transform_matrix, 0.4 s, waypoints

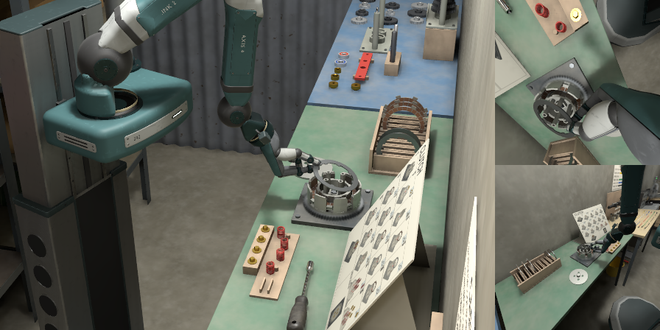R 395 301 109, 76 62 -19, -21 -3 -98, 0, tips 16 40 124, 17 52 125, 7 44 63. Base. Camera 1182 -1097 1041, -50 71 -50, 83 56 -2
matrix: 0.610 -0.211 0.763 0.395 -0.785 -0.033 0.619 0.301 -0.106 -0.977 -0.186 0.109; gripper: 0.000; thumb: 0.016 0.040 0.124; index: 0.017 0.052 0.125; middle: 0.007 0.044 0.063
base: 0.000 0.000 0.000

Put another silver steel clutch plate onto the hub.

matrix: 0.610 -0.214 0.763 0.395 -0.786 -0.040 0.617 0.302 -0.102 -0.976 -0.192 0.088; thumb: 0.017 0.051 0.120; index: 0.018 0.040 0.121
